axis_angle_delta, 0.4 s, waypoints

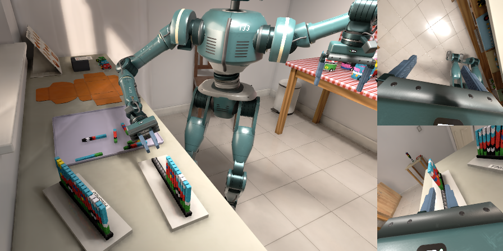R 540 -153 110, 69 69 -22, 63 -72 -27, 24. L 348 391 361, 0 0 -100, 0 -100 0, 110. Base. Camera 1187 164 628, -82 -24 -51, -31 95 4

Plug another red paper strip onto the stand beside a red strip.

right position: -3.6 -6.2 0.4; rotation: 0.46 0.84 -0.28 30.4
left position: 0.0 0.0 0.0
base: 0.0 0.0 0.0
